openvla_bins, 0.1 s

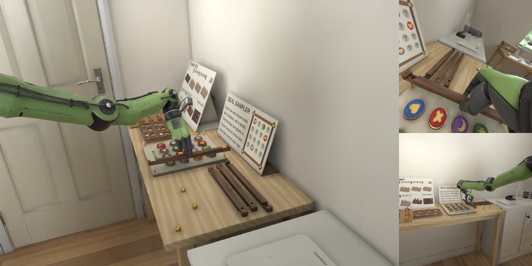R -37 75 1116, 24 88 40, 22 35 -91, 4, tips 15 34 124, 15 61 125, 7 44 66, -10 37 58. Base. Camera 561, -7 -92 -39

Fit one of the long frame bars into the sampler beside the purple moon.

128 128 128 127 126 126 0 128 128 128 128 128 128 128 128 128 128 128 128 128 128 128
